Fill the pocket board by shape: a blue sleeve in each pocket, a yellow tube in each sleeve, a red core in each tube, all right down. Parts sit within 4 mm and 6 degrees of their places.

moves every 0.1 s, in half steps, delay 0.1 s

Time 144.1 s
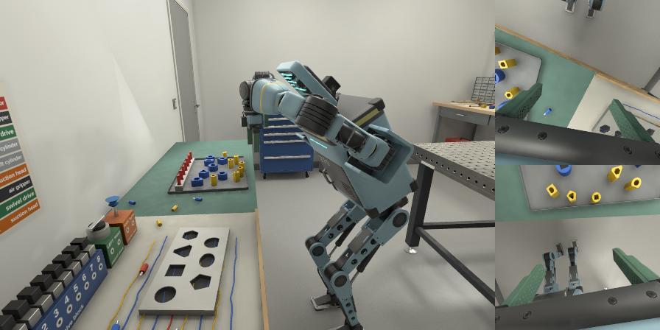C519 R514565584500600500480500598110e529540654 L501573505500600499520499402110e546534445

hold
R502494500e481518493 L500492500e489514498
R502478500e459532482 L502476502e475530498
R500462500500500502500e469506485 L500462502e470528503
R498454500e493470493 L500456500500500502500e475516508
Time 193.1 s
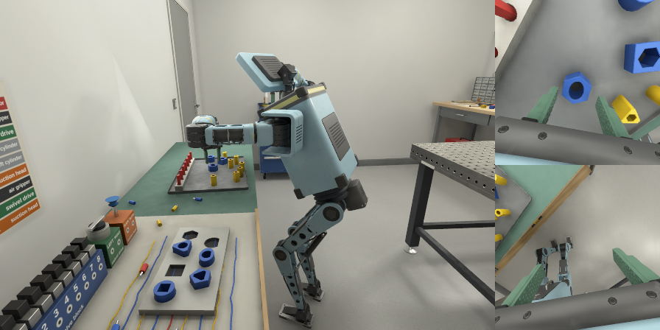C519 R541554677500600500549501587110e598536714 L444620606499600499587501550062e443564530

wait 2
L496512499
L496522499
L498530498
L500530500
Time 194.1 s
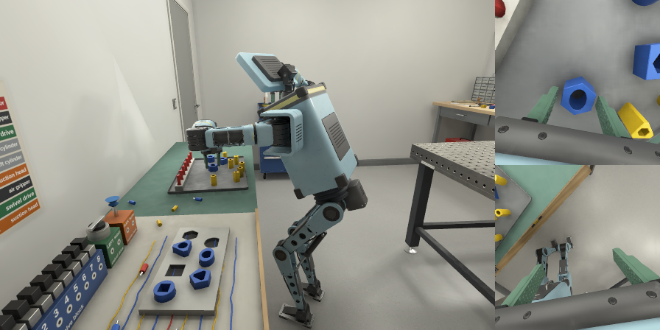C519 R541554677500600499549501587110e598536714 L443627606499600499587501550062e443568530

L500500500500500500477
hold
L500502500
hold
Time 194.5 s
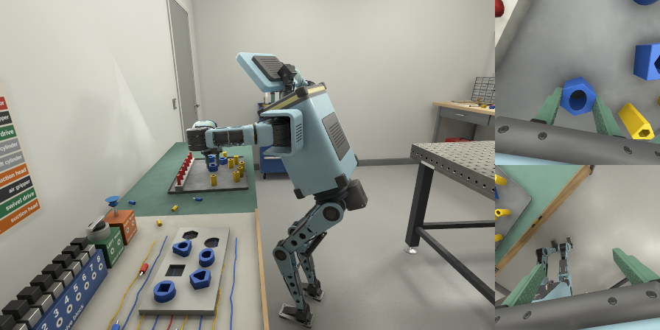C519 R541554677500600499549501587110e598536714 L443627606499600499587501550048e443568530

hold
hold
L499484496
L500460486
L500428462500504500500
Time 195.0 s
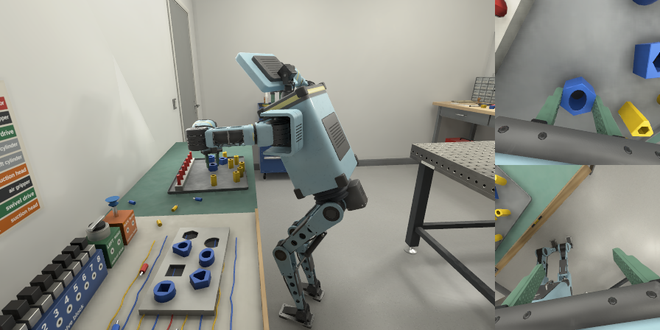C519 R541554677500600499549501587110e598536714 L443625605499600499587501550047e443567529

L501410431500508500500e501452431
L502430396500510500500e508460399
L502462370500512498500
L500486356500514498500
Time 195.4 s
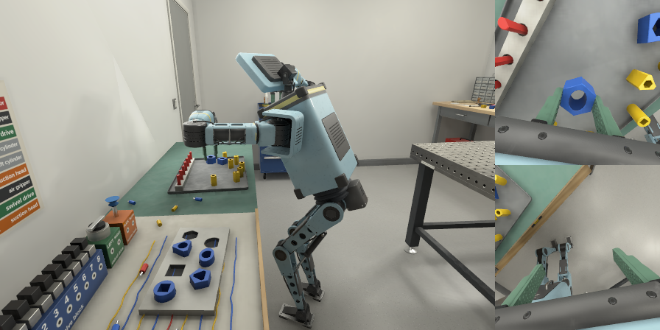C519 R541554677500600499549501587110e598536714 L444610588499600500590501544047e443559515

L499496352500514498500
L501500352498514498500
L503500352498514500500
L501500352498516500500
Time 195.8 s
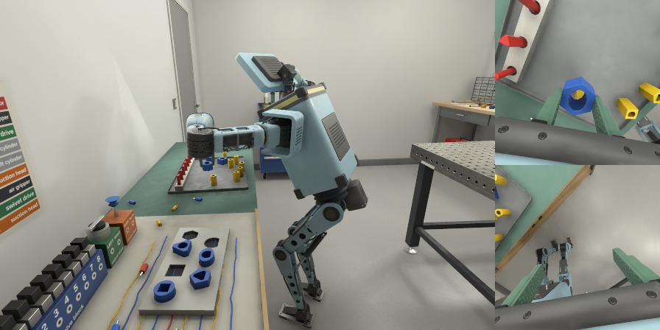C519 R541554677500600499549501587110e598536714 L444609557499600500594501535047e453561484

L501500352500516500500
L501500352500514500500
L501500354498514500500
L499500354498514500500e618510429
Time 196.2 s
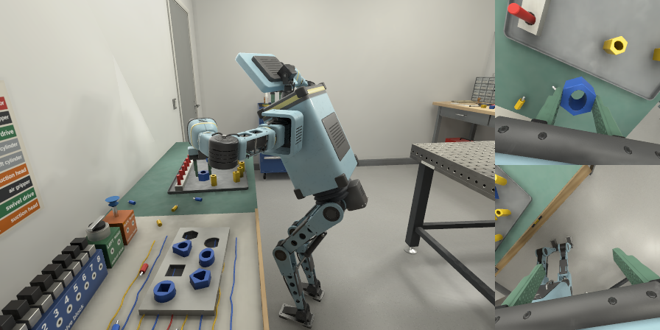C519 R541554677500600499549501587110e598536714 L445609525499600500597501524047e476562459

L499500354498514500500e618514441
L499500352500514500500e609514459
L499500354500514500500e599510470
L501502354498514498500e584506481
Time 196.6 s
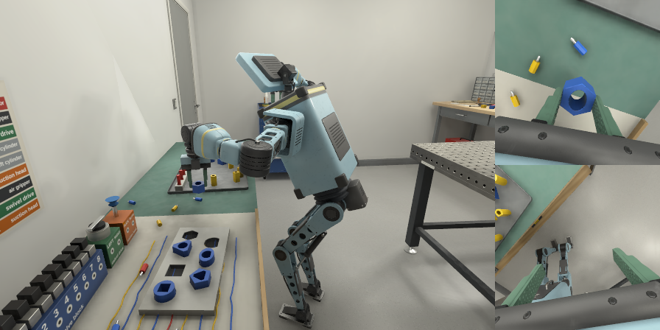C519 R541554677500600499549501587110e598535714 L445609493500600501599500514047e502565446

L499500354498514500500e573506486
L499500354498514500500e556504493
Re500498500 L500506358498514500500e542500495
L500524374498514500500e528504498
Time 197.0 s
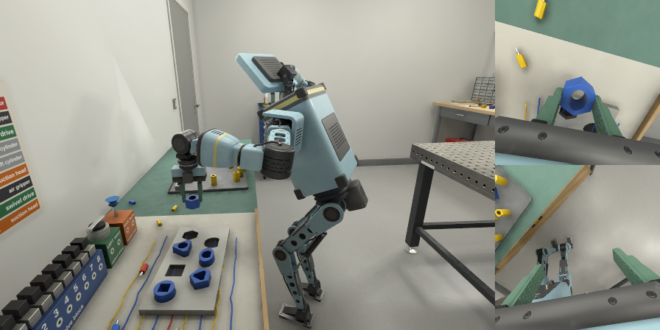C519 R541554677500600499549501587110e598536714 L446610462501600500600499503047e518566443

L498538399498510502500e520504499
L498542436496506501500
L497530468498504500500
L496514490
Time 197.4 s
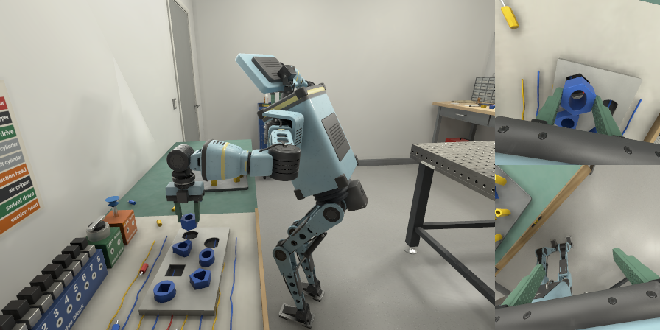C519 R541554677500600499549501587110e598536714 L446617443500600500600500497047e523567442

hold
L498500500
hold
L500502500
L500510502
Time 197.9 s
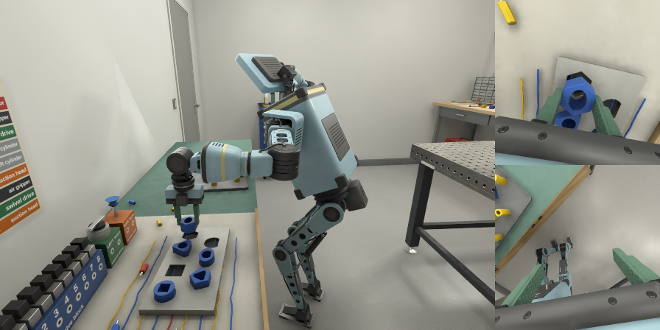C519 R541554677500600499549501587110e598536714 L446618442500600500600500496047e523567442

L500518502
L500522502500498500500
L500522500
L500518500
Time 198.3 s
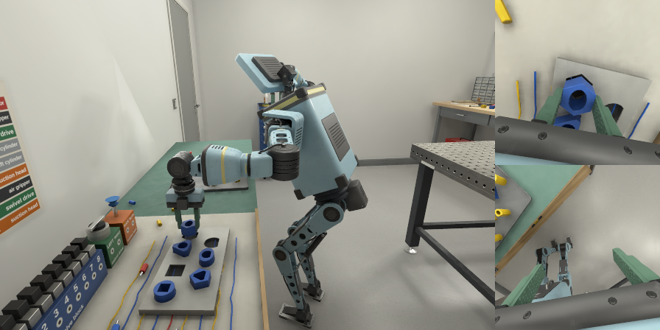C519 R541554677500600499549501587110e598536714 L446622443500600500600500497047e523567442

L500514500
L500512500
L500516500
L500518500e500508500
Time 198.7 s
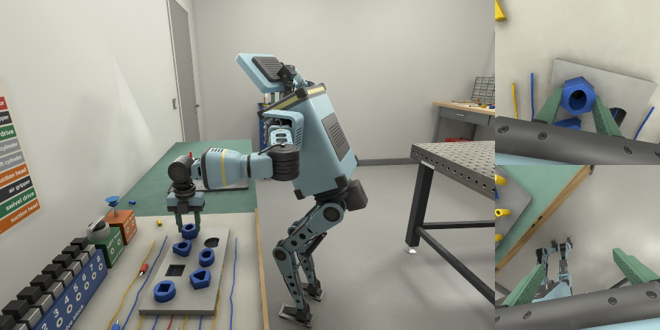C519 R541554677500600499549501587110e598536714 L446625443500600500600500497047e523567442

L500514500e500508500
L500508500e500504500
hold
hold
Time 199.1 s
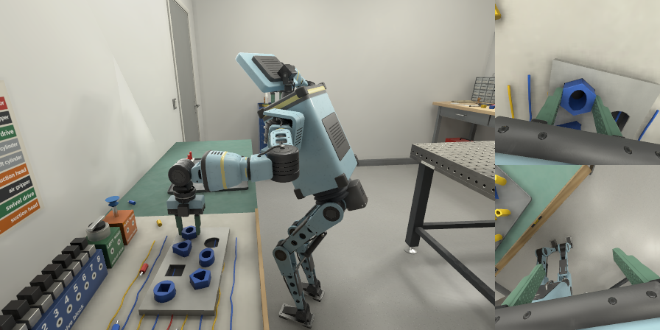C519 R541554677500600499549501587110e598536714 L446628443500600500600500497047e522568443

hold
L500504500500500500511
hold
hold
hold
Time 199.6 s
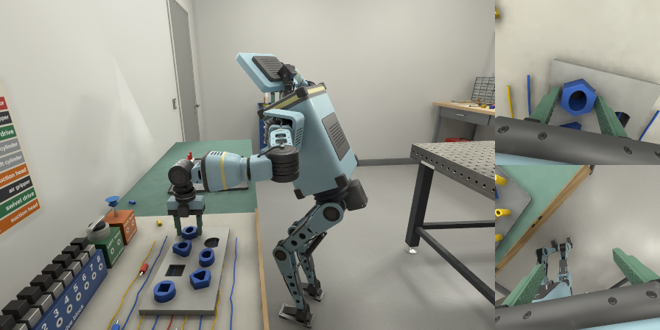C519 R541554677500600499549501587110e598536714 L445628443500600500600500497058e522568443

L500490500
L500472500
L501454506
L501442518500498500500e500496500
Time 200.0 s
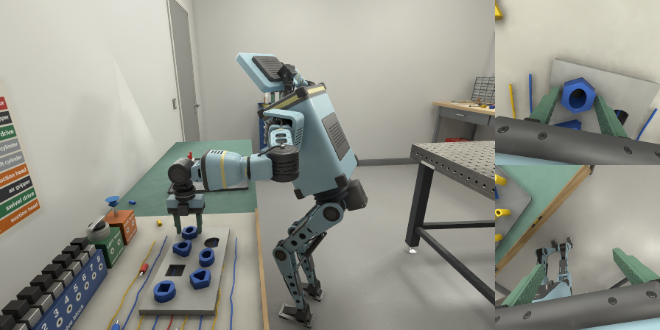C519 R541554677500600499549501587110e598536714 L445625442500600500600500497058e522568442

L501450542500494500500
L502474575500490500500
L504494605500486500500e490498500
L508500626502484500500e480502501
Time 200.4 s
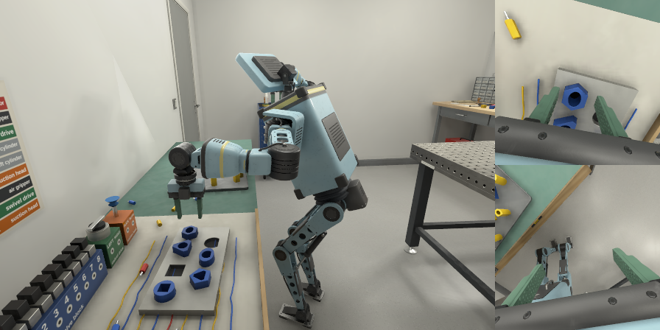C519 R541554677500600499549501587110e598536714 L446616452500600500600500501058e522567442

L508500638502482500500e462502504
L510502642502482498500e446502506
L508500642502482500500e433496511
L508500640502480500500e418492517
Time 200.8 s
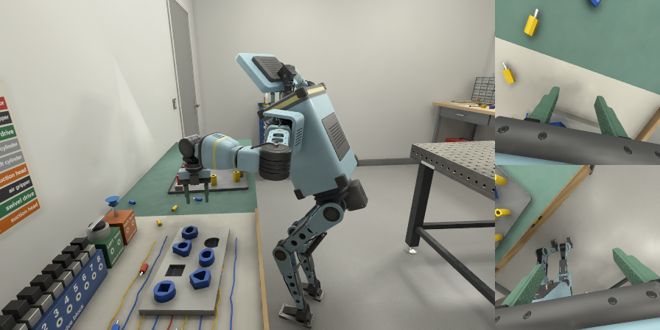C519 R541554677500600499549501587110e598536714 L447616480500600499599500514058e515567443

L508502640502480498500e401488528
L508500642502482498500e389488538
L508502642502482500500
L508500640500480500500
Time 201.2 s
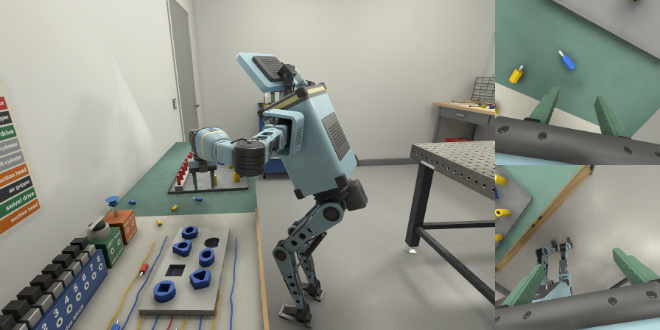C519 R541554677500600500549501587110e598536714 L449616511500600499596500528058e494565449

L508500640500480500500
L508500640502482500500e382486600
L508500640502482500500e392484612
L508498640500480500500e402484623
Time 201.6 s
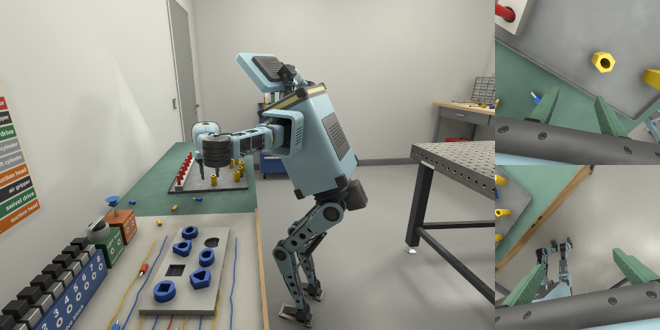C519 R541554677500600500549501587110e598536714 L450616541500600499591501541058e467562467

L508500640500480500500
L506500641502482500500
L508500640502482500500
L508500640500482500500e462496644
